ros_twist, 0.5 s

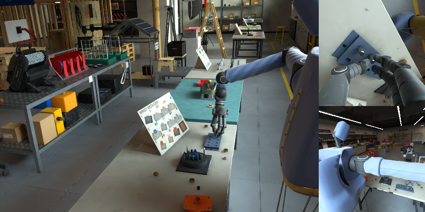R 508 -623 52, 2 42 -91, -68 67 29, 3, tips 0 -14 177, 15 13 180, -15 10 179. Base. Camera 282 1134 871, 31 -89 -33, -95 -31 -5

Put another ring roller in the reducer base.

twist: {linear: {x: 0.000, y: 0.000, z: 0.018}, angular: {x: 0.00, y: 0.00, z: 0.00}}
gripper: {position: 0.000}
thumb: {thumb_x: 0.000, thumb_y: 0.006, thumb_z: -0.005}
index: {index_x: 0.000, index_y: -0.005, index_z: -0.005}
middle: {middle_x: 0.000, middle_y: -0.007, middle_z: -0.004}
cmd_vel: {linear: {x: 0.000, y: 0.000}, angular: {z: 0.000}}
